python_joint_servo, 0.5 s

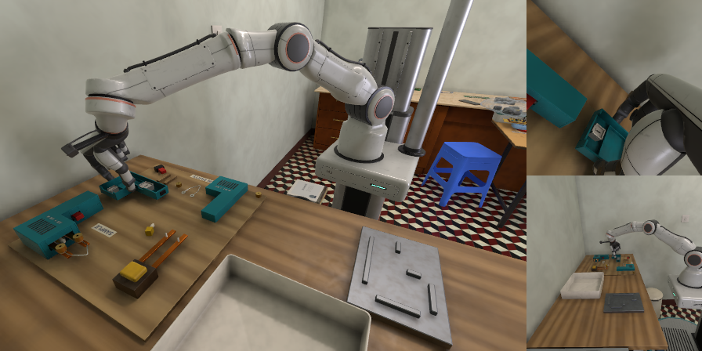R joints 31 56 52 -62 74 46, 659 -507 50, -20 -3 -98, 9 -100 1, 42, tips 22 23 176, 22 111 178, 10 61 92, -14 59 82, -30 58 74. Torso joints 479. Base. Camera 925 174 433, -71 -48 -51, -57 82 0
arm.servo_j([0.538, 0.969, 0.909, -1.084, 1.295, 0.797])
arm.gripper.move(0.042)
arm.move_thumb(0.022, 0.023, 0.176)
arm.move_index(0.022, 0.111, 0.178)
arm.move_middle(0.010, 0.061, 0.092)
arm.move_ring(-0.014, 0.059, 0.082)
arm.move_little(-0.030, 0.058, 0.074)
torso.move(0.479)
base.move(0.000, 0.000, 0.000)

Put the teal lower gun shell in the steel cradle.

arm.servo_j([0.447, 0.613, 1.407, -1.151, 0.916, 1.212])
arm.gripper.move(0.028)
arm.move_thumb(0.024, 0.053, 0.171)
arm.move_index(0.025, 0.080, 0.172)
arm.move_middle(0.009, 0.063, 0.090)
arm.move_ring(-0.015, 0.061, 0.079)
arm.move_little(-0.030, 0.059, 0.073)
